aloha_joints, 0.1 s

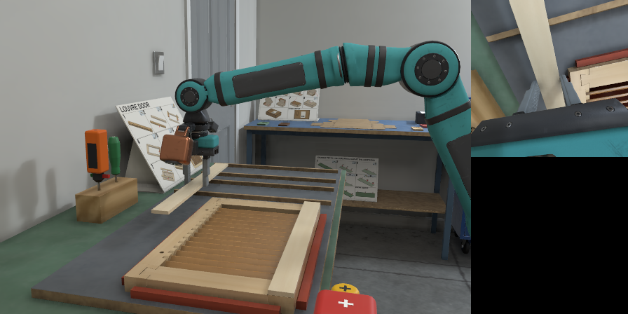R joints 8 21 81 -1 78 -87, 855 -112 87, 0 -1 -100, -98 18 0, 39. Camera 662 1038 387, 8 -98 -20, -100 -8 0
[0.137, 0.360, 1.411, -0.011, 1.363, -1.520, 0.36]

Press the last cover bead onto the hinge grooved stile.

[0.038, 0.336, 1.446, -0.006, 1.353, -1.423, 0.00]
